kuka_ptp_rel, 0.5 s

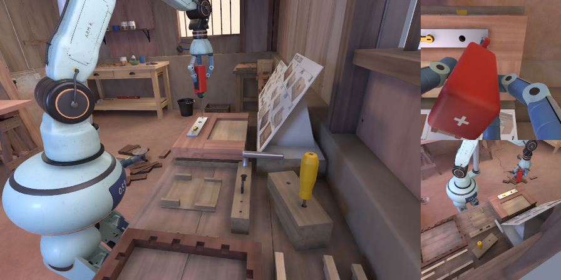R joints -42 18 89 -5 67 -1, 372 334 256, 0 1 -100, 71 71 1, 24, tips 0 -47 146, 5 4 146, -5 4 145. Torso joints 273. Base. Camera 333 -657 417, 5 91 -42, 100 -8 -6

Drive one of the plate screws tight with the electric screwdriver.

PTP_REL {A1 -0.01, A2 0.07, A3 0.15, A4 -0.01, A5 -0.22, A6 0.03}
GRIP(34.7)
